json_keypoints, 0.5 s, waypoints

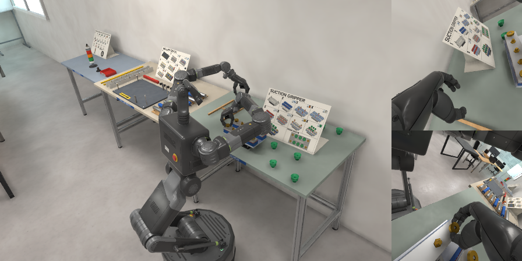R 397 118 952, 0 -2 -100, -58 81 -1, 18, tips 13 29 124, 24 63 125, 6 62 125, -10 40 59, -21 40 53. L 621 260 1042, 0 -1 -100, -70 71 -1, 47, tips 15 -16 124, 24 -77 125, 6 -77 125, -10 -41 66, -22 -40 59. Base. Camera -577 -1288 2066, 39 74 -55, 85 -52 -11
{"right": {"points": [397.2, 119.5, 1072.1, 408.4, 102.1, 952.4, 386.2, 133.2, 951.9], "thumb": [12.9, 29.4, 123.8], "index": [24.1, 63.3, 125.3], "middle": [6.4, 61.9, 124.5], "ring": [-9.8, 40.3, 58.7], "little": [-21.3, 39.6, 53.1]}, "left": {"points": [621.1, 261.4, 1162.4, 597.7, 283.8, 1042.1, 644.4, 236.4, 1042.6], "thumb": [15.2, -15.9, 124.1], "index": [24.0, -77.5, 125.4], "middle": [6.4, -77.3, 125.1], "ring": [-9.8, -40.5, 66.0], "little": [-21.7, -39.5, 59.5]}, "base": [0.0, 0.0, 0.000]}

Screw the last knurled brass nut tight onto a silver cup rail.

{"right": {"points": [396.0, 118.7, 1072.0, 394.8, 106.2, 952.1, 398.0, 129.4, 951.9], "thumb": [20.8, 62.4, 108.9], "index": [21.3, 46.3, 119.3], "middle": [5.6, 47.1, 117.5], "ring": [-9.7, 42.1, 56.2], "little": [-21.4, 41.2, 51.4]}, "left": {"points": [620.7, 261.5, 1162.6, 597.3, 283.9, 1042.3, 644.1, 236.4, 1042.8], "thumb": [15.8, -16.0, 124.0], "middle": [6.4, -77.3, 124.8], "ring": [-9.9, -40.6, 66.1], "little": [-21.6, -39.5, 59.5]}}
